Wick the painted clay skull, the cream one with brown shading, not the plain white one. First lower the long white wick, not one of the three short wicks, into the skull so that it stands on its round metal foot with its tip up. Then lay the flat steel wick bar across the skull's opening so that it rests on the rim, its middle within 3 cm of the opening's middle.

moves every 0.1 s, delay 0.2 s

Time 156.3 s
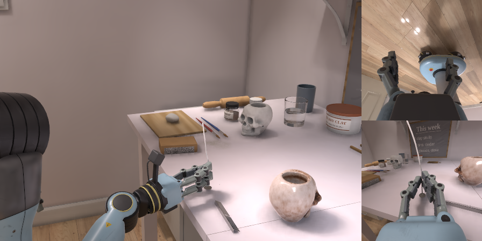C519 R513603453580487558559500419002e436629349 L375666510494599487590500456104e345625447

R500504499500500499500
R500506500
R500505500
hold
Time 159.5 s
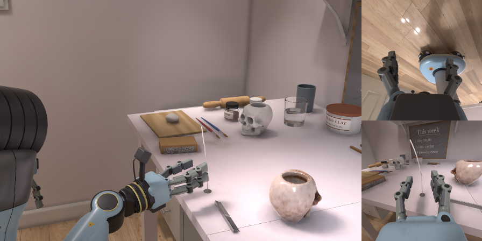C519 R507598448580486558559500419045e427625346 L376662510494599487590500456104e345621447

R500472500e501478501 L500473500e500475501
R500474500e501479501 L500474500e500475500
R500478500e501479500 L500478500e499476500
R500478500e500479499 L500478500e499476499
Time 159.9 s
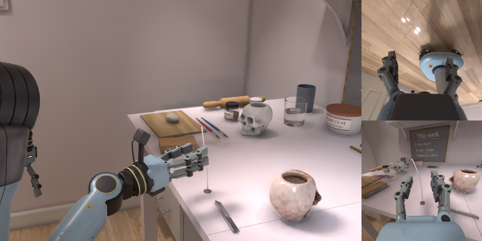C519 R507588448580486558559500419045e427616346 L376651511494599488590500456104e345611448

R500478500e501478500 L500477500e499476500
R500478500e500478499 L500478500e499476499
R499477499e500478499 L500478500e499476499
R500478500e500478499 L500478500e499476499
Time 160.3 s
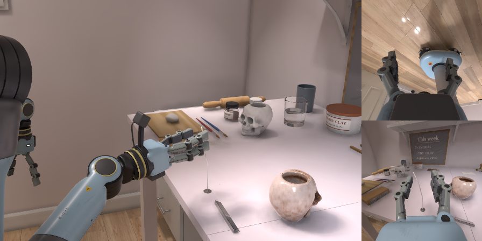C519 R507578448580486558559500419045e427606346 L376641511494599487590500456104e345599448

R500477500e500478500 L500476500e499476499
R500478500e500478500 L500478499e499476499
R500477500e500478499 L500477499e499476499
R500477500e500478499 L500477499e499476499
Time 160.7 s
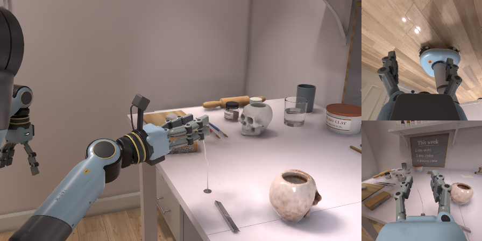C519 R507570448580486558559500419045e427599346 L376633511494599488590500456104e345591447

R500478500e500478499 L500478500e499476500
R499478499e500478499 L500479500e499476500
R499478500e500478499 L500479500e499476500
R500478500e500478499 L500478499e499476499
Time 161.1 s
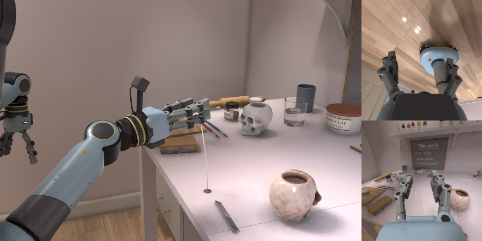C519 R507560448580486558559500419045e427588346 L376623511494599487590500456104e345579447

R500479500e501477499 L500478499e499476499
R500477499e501477499 L500477500e499476500
R500477499e500477499 L499477500e499476500
R500477500e500477500 L499476500e499476500
